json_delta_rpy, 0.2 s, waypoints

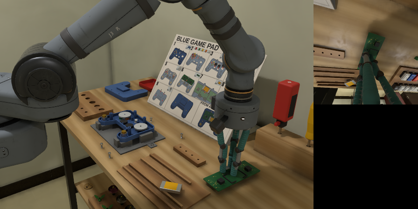R 575 -184 29, 1 0 -100, 92 -40 1, 17. Base. Camera 135 -668 486, 39 82 -41, 90 -43 0

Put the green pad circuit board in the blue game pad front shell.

{"arm": {"position": {"x": -4.5, "y": 8.1, "z": 35.6}, "rotation": {"roll": 0.0, "pitch": 0.1, "yaw": -5.6}, "grip": 0.07}, "base": {"forward": 0.0, "left": -0.2, "turn_left": 0.0}}
